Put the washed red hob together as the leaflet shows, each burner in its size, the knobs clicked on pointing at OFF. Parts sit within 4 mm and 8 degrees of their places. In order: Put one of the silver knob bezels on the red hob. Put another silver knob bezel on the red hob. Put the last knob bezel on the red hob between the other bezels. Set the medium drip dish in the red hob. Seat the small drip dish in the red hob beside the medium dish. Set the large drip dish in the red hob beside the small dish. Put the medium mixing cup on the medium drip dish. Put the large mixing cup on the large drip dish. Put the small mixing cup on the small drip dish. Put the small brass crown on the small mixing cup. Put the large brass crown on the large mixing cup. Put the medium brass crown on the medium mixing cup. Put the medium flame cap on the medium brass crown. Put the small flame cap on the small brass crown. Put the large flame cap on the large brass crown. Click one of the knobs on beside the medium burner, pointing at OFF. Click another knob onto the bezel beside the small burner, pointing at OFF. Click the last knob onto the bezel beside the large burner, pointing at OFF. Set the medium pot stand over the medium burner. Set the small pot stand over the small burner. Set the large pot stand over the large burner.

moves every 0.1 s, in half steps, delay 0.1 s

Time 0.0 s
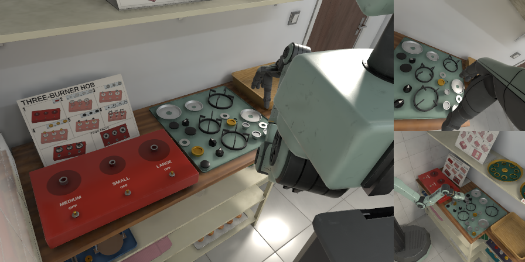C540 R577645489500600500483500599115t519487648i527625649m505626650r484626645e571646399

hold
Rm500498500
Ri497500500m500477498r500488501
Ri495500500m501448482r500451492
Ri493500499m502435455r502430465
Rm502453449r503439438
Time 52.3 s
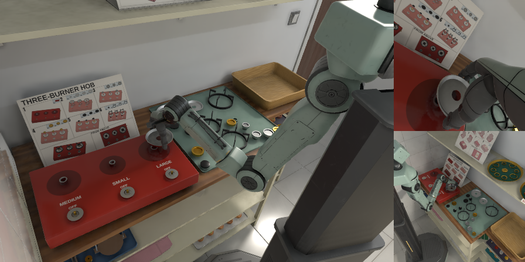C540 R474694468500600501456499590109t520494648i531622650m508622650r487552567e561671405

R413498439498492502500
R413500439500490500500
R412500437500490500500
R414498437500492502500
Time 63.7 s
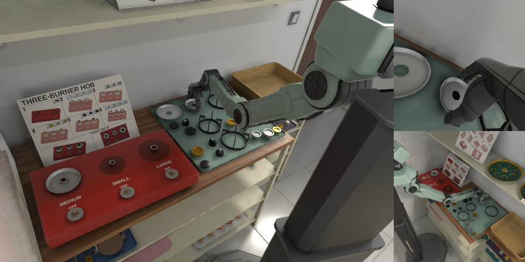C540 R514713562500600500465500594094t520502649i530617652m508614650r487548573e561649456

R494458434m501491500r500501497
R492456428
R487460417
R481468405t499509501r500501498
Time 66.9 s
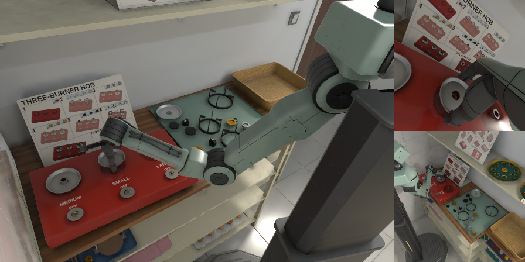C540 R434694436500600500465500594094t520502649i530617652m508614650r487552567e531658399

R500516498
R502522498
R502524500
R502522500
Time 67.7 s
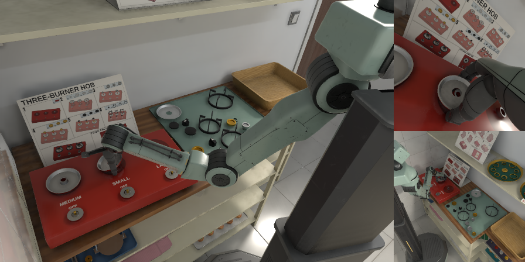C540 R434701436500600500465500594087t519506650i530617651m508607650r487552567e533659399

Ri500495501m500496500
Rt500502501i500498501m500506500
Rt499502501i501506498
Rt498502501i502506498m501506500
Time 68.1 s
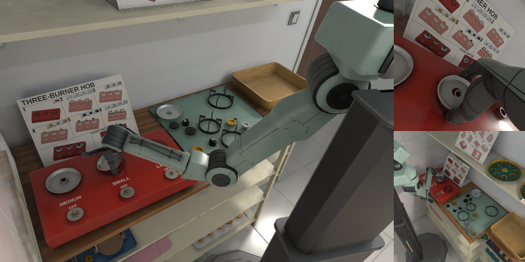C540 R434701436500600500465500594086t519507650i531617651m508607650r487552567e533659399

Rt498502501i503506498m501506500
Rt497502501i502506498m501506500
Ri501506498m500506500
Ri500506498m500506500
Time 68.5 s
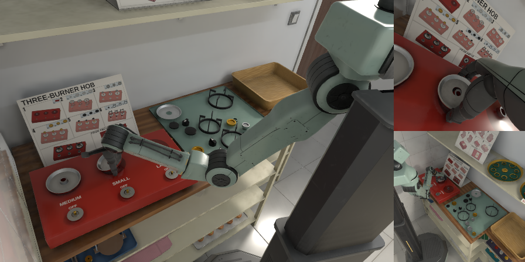C540 R434701435500600500465500594095t517506651i533625649m509616650r487552567e533659399

Rt498501501i500506498m500506500
Rt498500500i500506498m500506499
Rt498497499i500506497m501506499
Rt497489498i500505498m500506499
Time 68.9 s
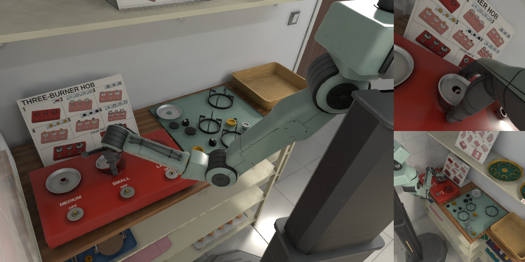C540 R434701436500600500465500594102t516507652i534633646m509623650r487552567e533659399

Rt497488497i500504498m500506499
R500500500502500500500i500503499m500506499
Rt499494499i500504498m500506499
R500496500t502498500i500512493m500515497
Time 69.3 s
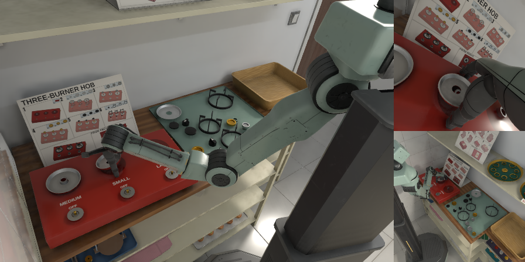C540 R434701436500600500465500594115t513496649i534637645m510631648r487552567e533659399

R506482504t503499500i499512493m498514497
R517468509i498509495m497512498
R541474520t502499500i498503498m497508498
R564488533t501498500i498501499m498505499
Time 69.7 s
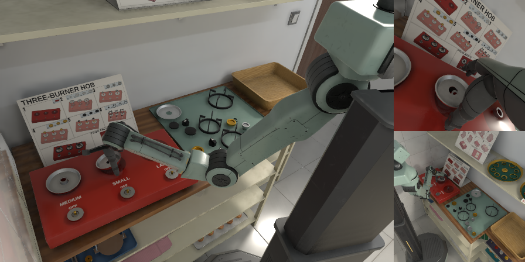C540 R436697437500600501465499594115t516494649i533649638m508646646r487552567e534660399

R581498544
R589502549
R591506553m499500500
R587506555
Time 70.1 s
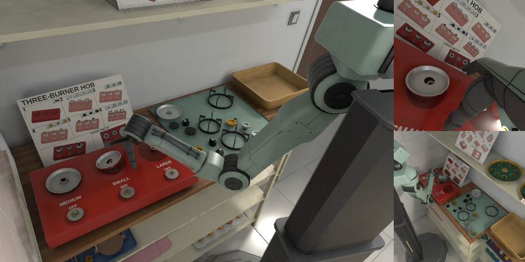C540 R452696446500600500465499594115t517491649i530646639m506651644r487552567e547666401

R583504558
R581504560500498498500
R580504566
R576504570500498500500
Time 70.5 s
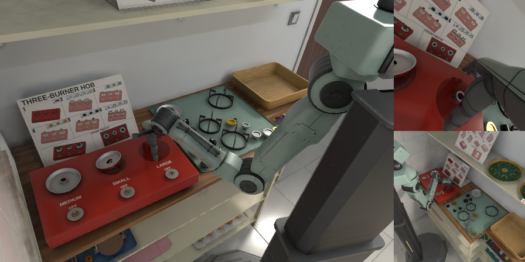C540 R471697458500600500464500593115t517492649i530646639m505651644r487552567e561671402

R570504574500496500500
R564504579
R555506585502494500500
R545508592502490500500
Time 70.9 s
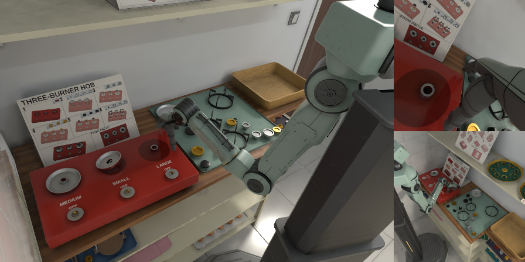C540 R487698475500600499462501592115t517492649i530646639m505651644r487552567e569672404

R533512594502490498500
R523514597502488498500
R511514600500484500500
R502514602500482500500
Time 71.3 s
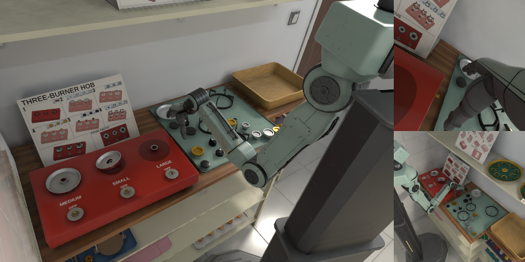C540 R495700496501600500454501589115t517492649i530646639m505651644r487552567e568671412

R489514601502478500500
R479514599502476502500
R473514594502476502500
R469512588502476502500
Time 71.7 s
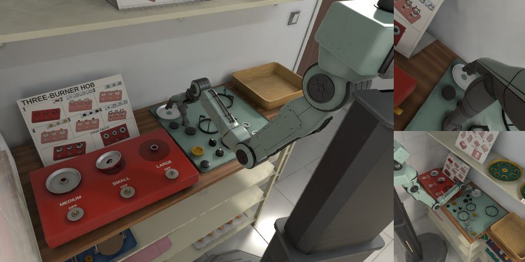C540 R494704519501600499440501580115t517492649i530646639m505651644r487552567e562665428

R466510578502476500500
R466510568502478500500
R467508558502480502500
R473506548502484502500
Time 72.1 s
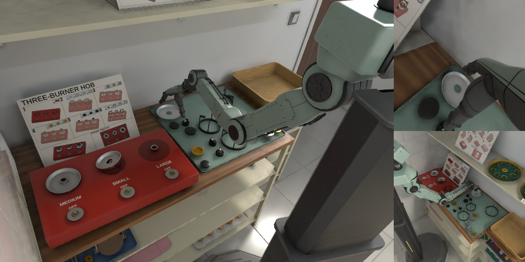C540 R487706537501600499426501567115t517492649i530646639m505651644r487552567e555654446

R480504529502490502500
R489502511
R496500498500498500500
hold
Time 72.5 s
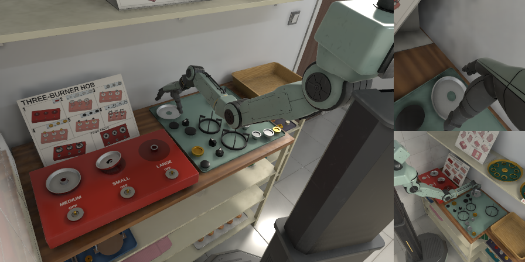C540 R483708544500600500421500561115t517492649i530646639m505651644r487552567e552646455

R498500498
R498514498i500503498
R498538496
R498544496
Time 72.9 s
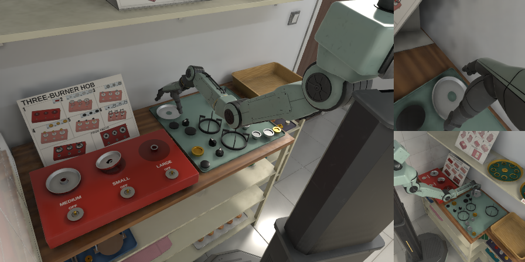C540 R483709544500600500420501560115t517492649i530646639m505651644r487552567e552646455

R498534496
R500524498
R500518500
R500510502
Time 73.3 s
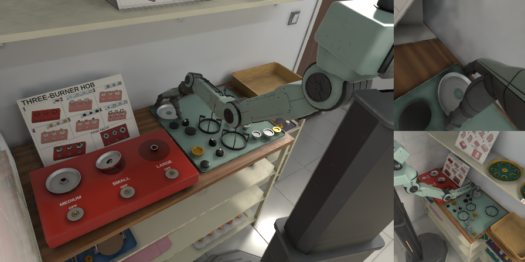C540 R483717543500600500420501560115t517492649i530646639m505651644r487552567e551645455

hold
hold
Rt501498499m500502499
Rm500493503
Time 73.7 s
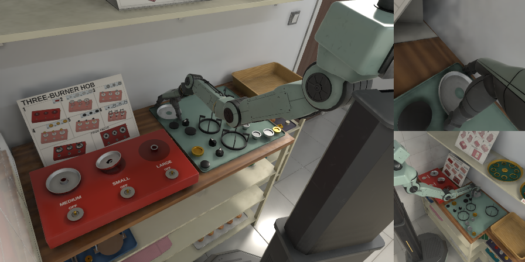C540 R483718543500600500420500560115t517492649i530646639m505651644r487552567e551645455

hold
Rt501503500
Rt501506501i500503498
Rt501507501
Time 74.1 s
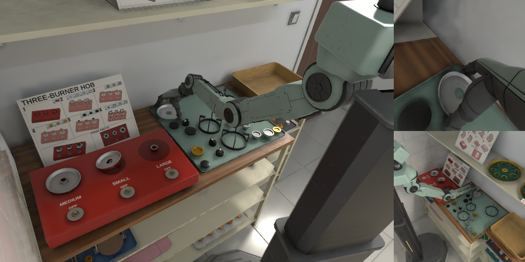C540 R482718544500600500420500560115t518492648i530647639m505648646r487552567e551645455

Rt501508501
Rt501507500i500503498
Rt502507500
Rt502505500
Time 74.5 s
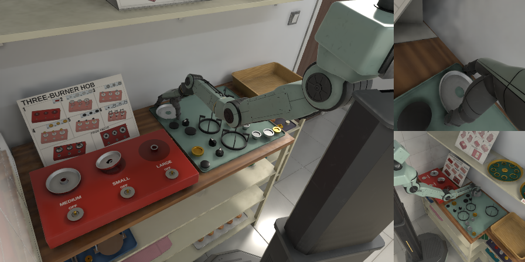C540 R482718543500600500420499560115t519501649i530648638m505648646r487552567e551645455

Rt502502500i500503498
Rt503502501
R502500498t503505502
R504484494
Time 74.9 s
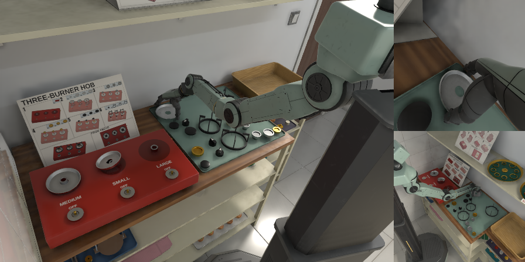C540 R483718543500600500420500560115t522503649i530651636m505648646r487552567e551645455

R507466488t502504501
R515462475t500497500
R526468459t497494499
R533472446t495495498m500499500
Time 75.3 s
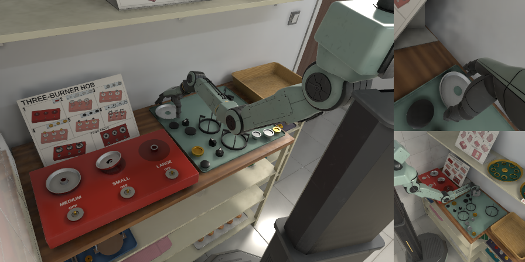C540 R485711539500600500420500560115t524505650i530652635m505644647r487552567e554650451

R537476438t496498499
R538480432t498500499
R540480422t499501500
R539478414t499500500
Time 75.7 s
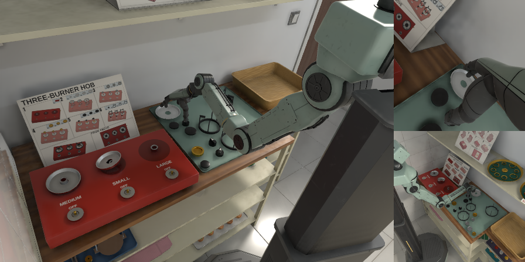C540 R494706525500600501420500561115t520502649i530652635m505643647r487552567e561661438

R537478408
R531478406
R521478405
R509478403
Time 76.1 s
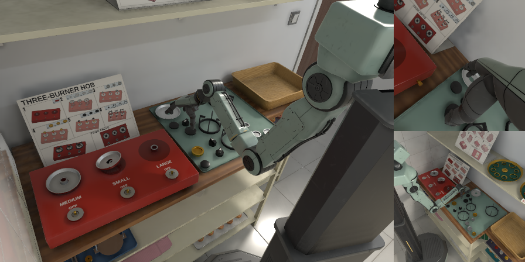C540 R501701504500600501421499561115t519501649i530652635m505643647r487552567e569669421

R489480404
R471482407
R453484412
R438484421
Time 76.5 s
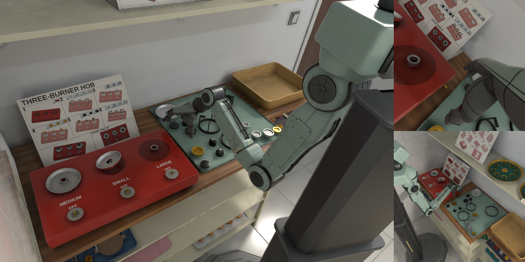C540 R498696483500600501421500561115t519501649i530652635m505643647r487552567e574673408

R430488428
R428492432
R434496435
R445500439
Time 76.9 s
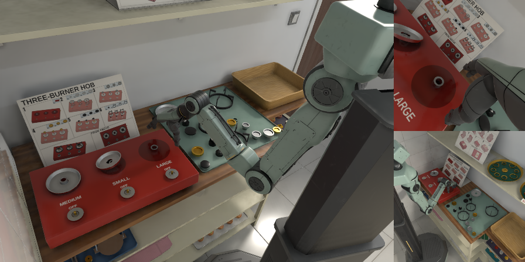C540 R482694467501600500421500561115t519501649i530652635m505643647r487552567e571673405

R457502450
R470504464
R485504481
R496502494
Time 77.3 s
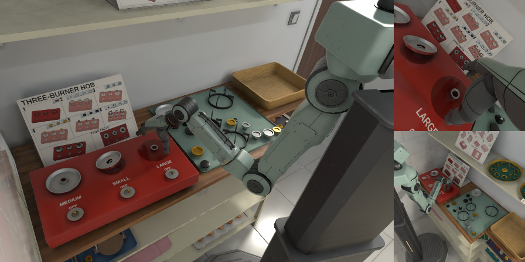C540 R474694457501600500420500561115t519501649i530652635m505643647r487552567e568672403

hold
hold
R513488509t501503499i500498501
R525480519
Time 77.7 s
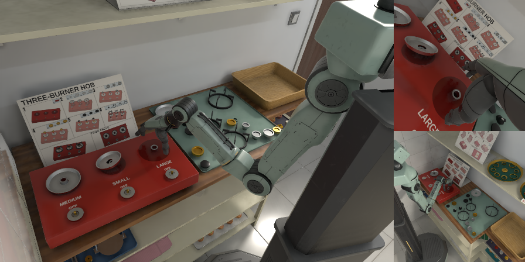C540 R474694457500600500420500560115t519501649i530652636m505643647r487552567e568672403

R542490534500498500500
R557504549t500501500
R564512563500498500500
R566516570500496500500
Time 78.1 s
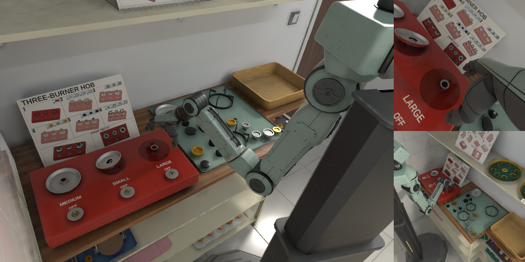C540 R484693466500600500420500560115t520504648i530650637m505643647r487552567e571673404

R562516575500496500500
R555516581500496500500
R547516586
R539516590502496498500
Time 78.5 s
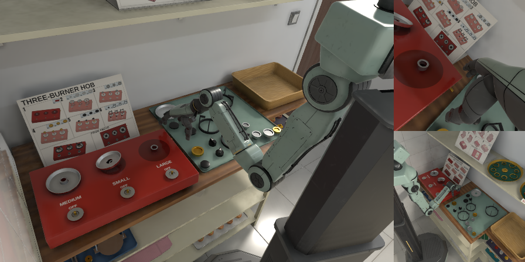C540 R497697484500600499418500557115t520505649i530650637m505643647r487552567e574673407

R527516593502496498500
R517516595502496500500
R503514598502496500500
R491514597
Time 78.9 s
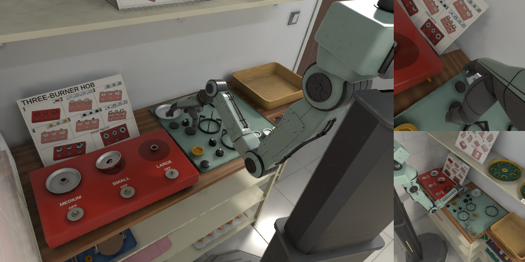C540 R503700505500600499416500554115t520505649i530650637m505643647r487552567e571670419

R477514595502498500500
R465516590502496500500
R458514582502496500500
R454512575
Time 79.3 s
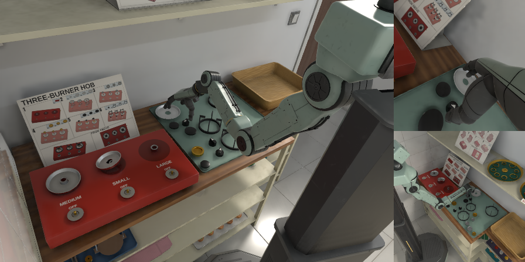C540 R497704526501600499414501551115t520505649i530650637m505643647r487552567e564662437

R451510565502498502500
R451510555502496502500
R454510547
R458508538
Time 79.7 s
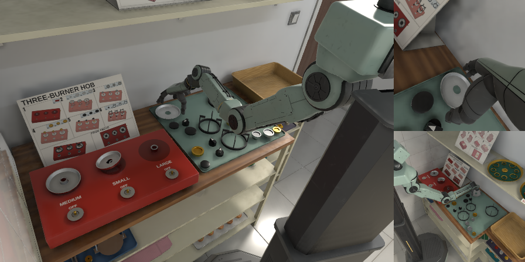C540 R487707540501600499413501549115t520505649i530650637m505643647r487552567e556650452

R469506524
R484502509
hold
hold
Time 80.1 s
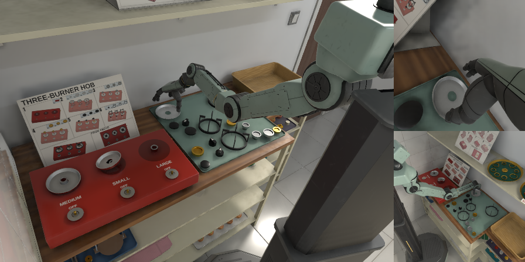C540 R482708545500600499413501549115t520505649i530650637m505643647r487552567e551642459

hold
Rm500507497
Rt498492501
hold
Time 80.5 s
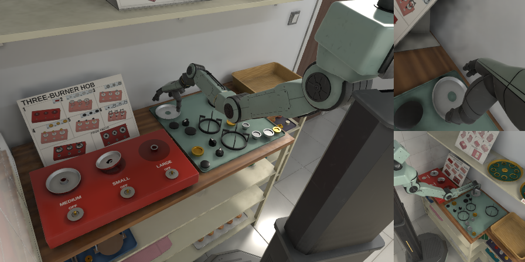C540 R482708544500600500413500549115t519505649i530650637m505647646r487552567e551642458

Rt498491500
Rt499493499m500501500
Rt499495499
hold
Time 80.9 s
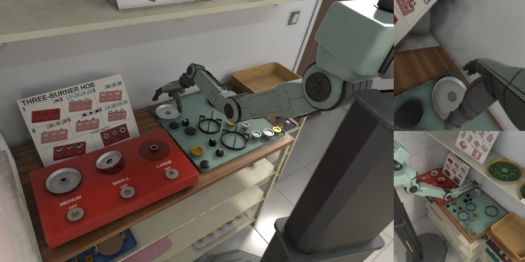C540 R482708544500600500413500549115t517493649i530650637m505651644r487552567e551642458

hold
hold
R498524498i500499501
R498546496
R498542498
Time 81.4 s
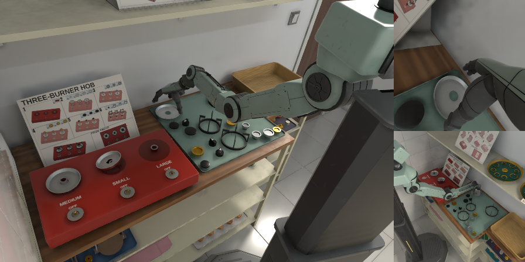C540 R482711544500600499413500549115t516492648i530649637m505651645r487552567e551642459

R500528500i500501500
R500518500
R500514500
Ri500503498
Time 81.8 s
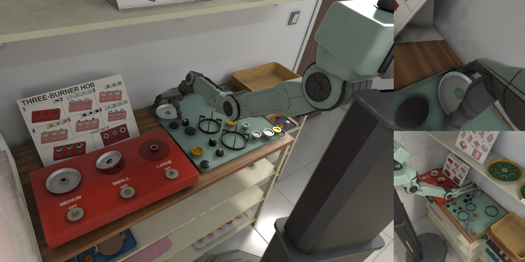C540 R482717544500600500413500549115t516492648i530649637m505651645r487552567e550641460

Ri500503498
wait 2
Rt501502500m500495502
Rm500493503
Rt501502500
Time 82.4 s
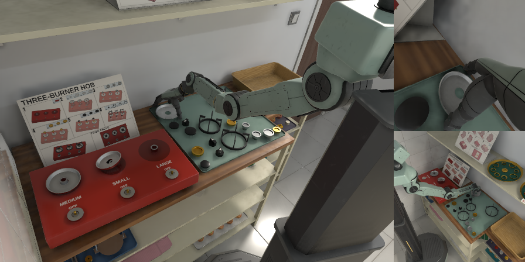C540 R482718544500600500413500549115t517492648i530651636m505651645r487552567e550640460

Rt501505500
Rt501506500
Rt501507500
Rt501506500
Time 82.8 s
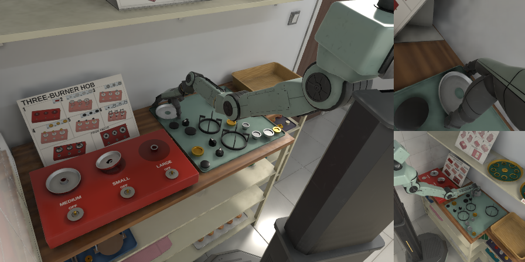C540 R481718544499600500413499549115t518497649i530651636m505648646r487552567e550641460

hold
Rt502502501
Rt504506502
Rt504506502
Rt503505501
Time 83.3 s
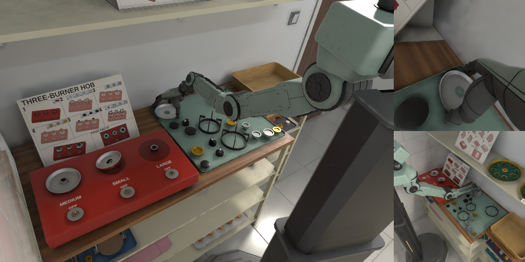C540 R482718544499600500413499549115t521502649i530651636m505648646r487552567e550641460

R502500500t502501500
R502482498t501496500
R506462496t500494499
R515456485t499492498m500497501
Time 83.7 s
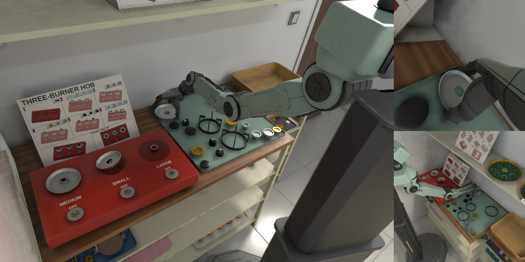C540 R482716544500600500413500549115t524502650i530651636m505647646r487552567e551642459

R529464472t496499499
R536468464t496504500
R542472456t497507500
R545476449t499506500
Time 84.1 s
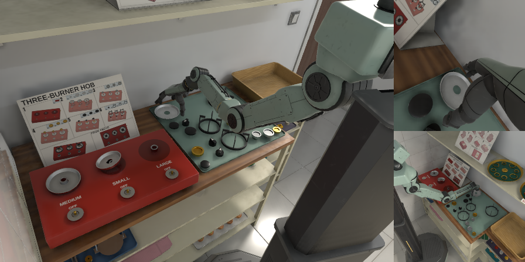C540 R487708538500600500413500550115t521498649i530651636m505644647r487552567e556650451

R549476441
R550476431
R550476421498498498500t499499500
R541478412
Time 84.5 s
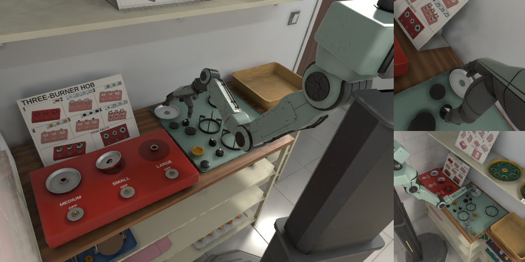C540 R498702525500600501413499550115t520505649i530651636m505644647r487552567e564661438

R527480402
R504484398t500499500
R482486399t500499500
R459486404t500499500
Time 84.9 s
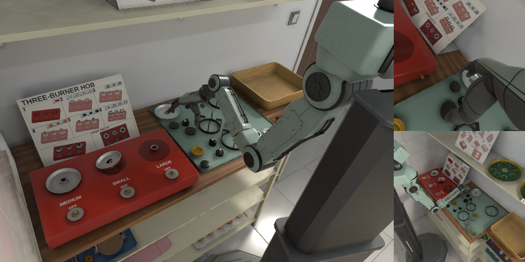C540 R504697504500600501413499549115t519503649i530651636m505644647r487552567e571669422

R441484411t500499500
R431484418t500499500
R428484422
R428488422
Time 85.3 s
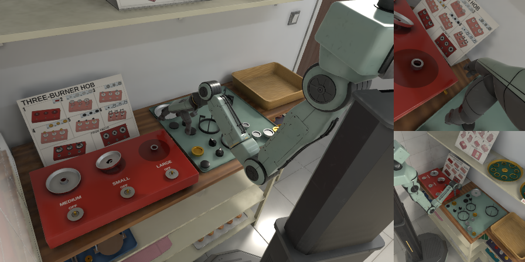C540 R492693484501600500413500549115t519502649i530651636m505644647r487552567e570671413

R432492420
R446496421
R460502426
R475512441
